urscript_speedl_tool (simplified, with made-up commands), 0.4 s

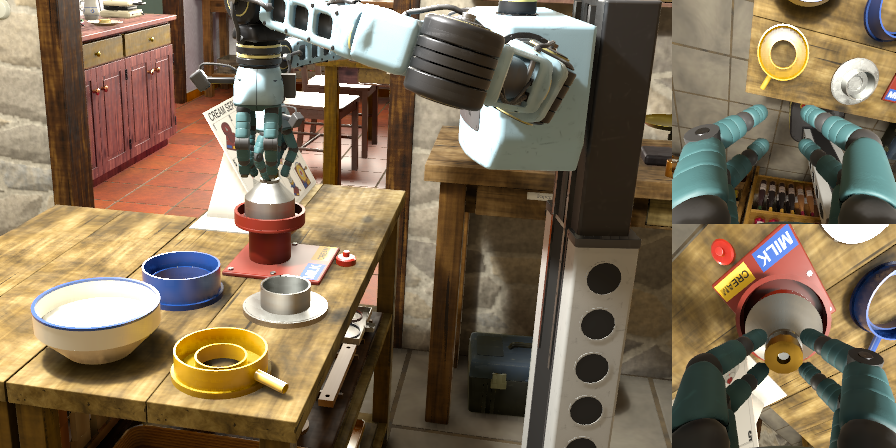R -120 439 1578, 0 100 0, -72 0 -69, 29, tips 19 -23 131, 19 22 131, -19 22 131, -19 -23 131. L -98 302 1124, 0 100 0, 0 0 100, 29, tips 19 22 131, 19 -22 131, -19 -22 131, -19 23 131. Base. Camera 631, 1 33 94, 100 -2 0

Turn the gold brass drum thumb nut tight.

right: speedl(in_tool([0.001, 0.000, -0.001, 0.00, 0.00, 0.07]), a=5)
right: rq_move(214)
right: set_thumb([0.000, 0.014, 0.000])
right: set_index([0.000, -0.012, 0.000])
right: set_middle([0.000, -0.012, 0.000])
right: set_ring([0.000, 0.013, 0.000])
left: speedl(in_tool([0.000, 0.000, 0.000, 0.00, 0.00, 0.00]), a=5)
left: rq_move(188)
left: set_thumb([0.000, 0.000, 0.000])
left: set_index([0.000, 0.000, 0.000])
left: set_middle([0.000, 0.000, 0.000])
left: set_ring([0.000, 0.000, 0.000])
set_base([0.000, 0.000, 0.000])
